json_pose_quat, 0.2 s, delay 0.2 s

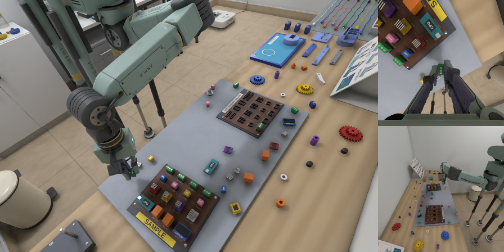R 582 -349 70, 0 0 -100, -61 -79 0, 13. Base. Camera 931 -441 570, -47 47 -75, 78 61 -10
{"arm": {"position": [0.582, -0.349, 0.070], "rotation": [0.001, -0.946, 0.325, -0.001], "gripper": 0.013}, "base": [0.000, 0.000, 0.000]}

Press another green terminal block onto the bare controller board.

{"arm": {"position": [0.607, -0.297, 0.088], "rotation": [-0.001, -0.927, 0.375, 0.002], "gripper": 0.006}}
